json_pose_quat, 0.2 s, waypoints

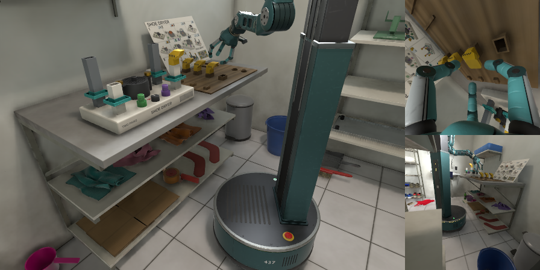R 267 -311 918, 52 -22 -83, 6 97 -23, 55, tips 0 -36 152, 31 18 152, -31 18 153. Base. Camera 208 946 1199, 10 -86 -50, -99 -10 -2
{"arm": {"position": [0.267, -0.311, 0.918], "rotation": [0.270, -0.003, 0.956, -0.118], "gripper": 0.055, "thumb": [0.000, -0.036, 0.152], "index": [0.031, 0.018, 0.152], "middle": [-0.031, 0.018, 0.153]}, "base": [0.000, 0.000, 0.000]}

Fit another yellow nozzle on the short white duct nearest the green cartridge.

{"arm": {"position": [0.265, -0.312, 0.903], "rotation": [0.268, -0.002, 0.956, -0.120], "thumb": [0.000, -0.036, 0.153], "middle": [-0.032, 0.018, 0.153]}}
